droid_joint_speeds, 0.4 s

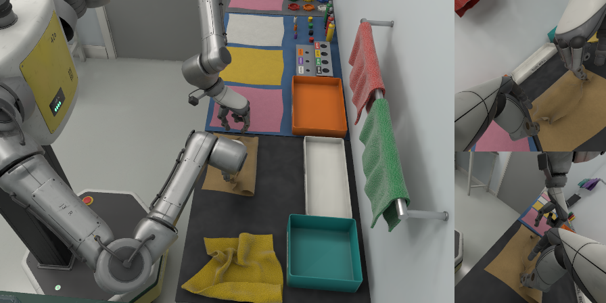R joints 48 40 -57 112 74 -61 -18, 551 -28 68, 0 2 -100, 5 100 2, 18, tips 15 26 134, 16 75 135, 7 47 81, -11 44 71. L joints 80 54 -96 116 -142 59 -89, 563 137 70, 2 -1 -100, -99 15 -2, 18, tips 15 -26 134, 16 -75 135, 7 -47 80, -10 -43 71. Torso joints 704. Base. Camera 608 -766 1036, -5 64 -77, 100 7 0

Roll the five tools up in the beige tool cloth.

[-0.09, 0.01, 0.01, 0.12, -0.30, 0.03, 0.36, 0.83, 0.000, 0.000, 0.000, 0.000, -0.003, 0.000, 0.000, 0.000, 0.000, 0.000, 0.000, 0.000, -0.01, 0.01, 0.00, 0.02, -0.02, 0.01, 0.01, 0.84, 0.000, -0.002, 0.000, 0.000, 0.003, 0.000, 0.000, 0.000, 0.000, 0.000, 0.000, 0.000, 0.000, 0.000, 0.000, 0.000]
